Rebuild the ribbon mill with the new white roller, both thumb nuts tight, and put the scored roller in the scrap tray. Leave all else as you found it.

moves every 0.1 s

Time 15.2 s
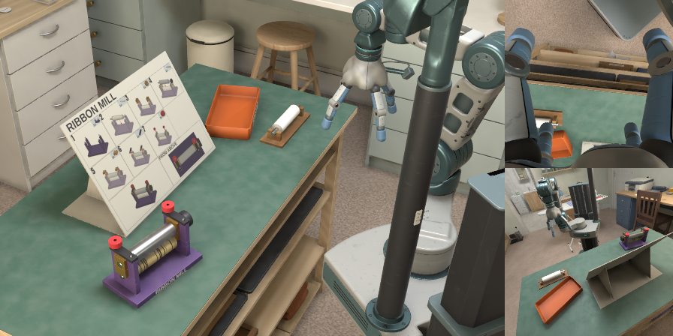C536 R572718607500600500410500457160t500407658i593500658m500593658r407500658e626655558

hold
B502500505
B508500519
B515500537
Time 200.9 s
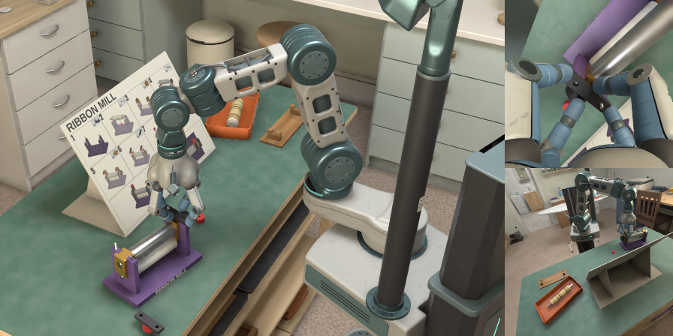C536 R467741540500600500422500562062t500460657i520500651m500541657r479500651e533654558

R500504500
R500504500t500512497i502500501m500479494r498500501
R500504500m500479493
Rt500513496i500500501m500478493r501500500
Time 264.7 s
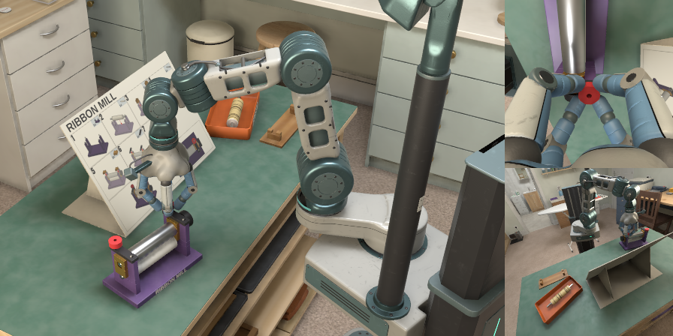C536 R462738544500600500499500600020t500480657i520500657m500520657r481500657e531653548

R500499500500559501500
R500499500500559500500
R500499500500559500500
R500499500500559500500
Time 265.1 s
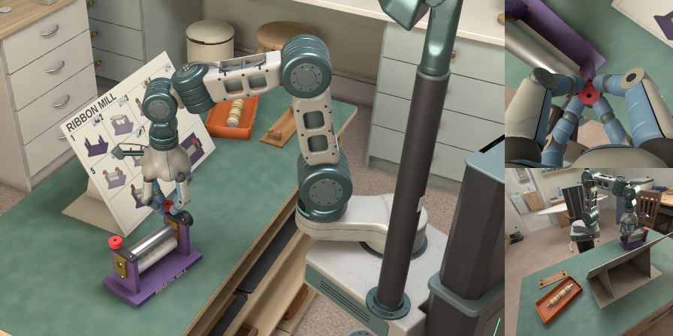C536 R462738544500600500576500565020t500480657i520500657m500520657r481500657e532652543

R500499500500555500500
R500499500500535500500
Rt500511495i482499491r518499491
R500499500500502500500
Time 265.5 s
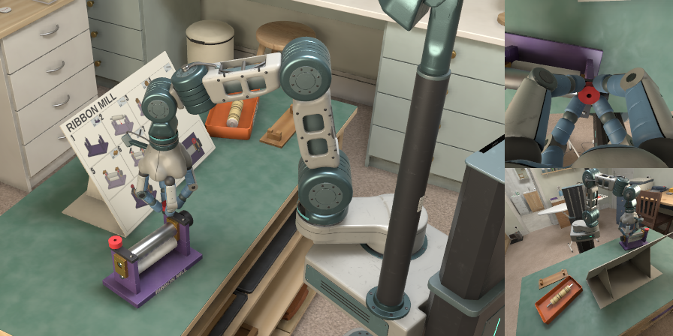C536 R462738544500600500596500528020t500480657i520500657m500520657r481500657e532653541

Rt500507497i487499494m500489495r512499494
Ri487499494r512499494
Rt500506498i490499496m500492496r510499496
R500499500500499500500t500502499i496500498m500497498r503500498
R500499500500496500500t500499500i501500500m500501500r499500500
R500500500500486500500t500497500i503500500m500503500r497500500
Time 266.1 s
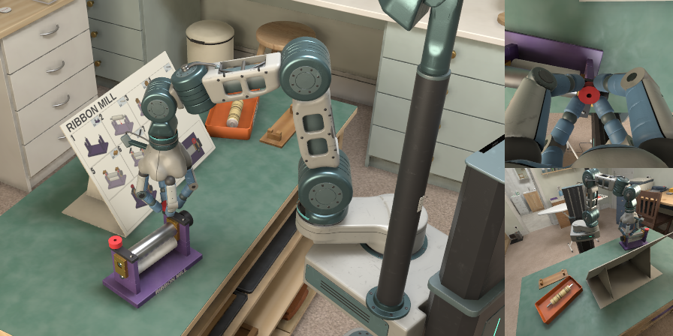C536 R462738544500600500594500533024t500479657i522500658m500522657r479500657e531653541

R500500500500473501500t500495500i505500500m500505500r495500500
R500500500500458500500t500495500i505500500m500505500r494500500
R501500501500447500500
R500500500500442500500
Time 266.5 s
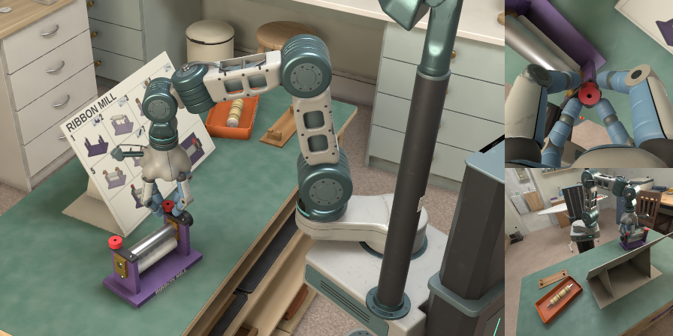C536 R462738544500600500555500584034t500473657i527500658m500527657r473500657e532652544

R500499500500441500500r499500500
R500500500500441500500
R501500501500441500500
R501500501500441500500
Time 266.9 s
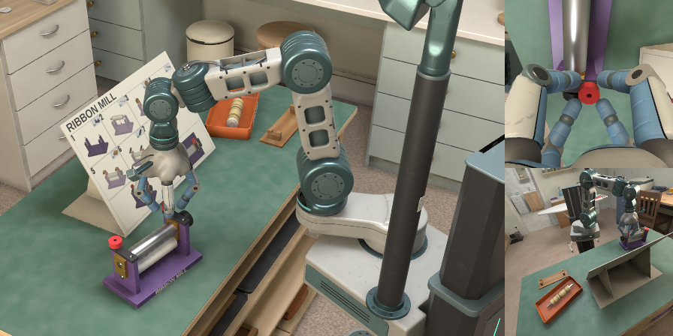C536 R462738544500600500471500596035t500473657i527500658m500527657r473500658e532653548

R500500500500441500500
R500500500500441500500
R500500500500441500500
R500500500500441500500
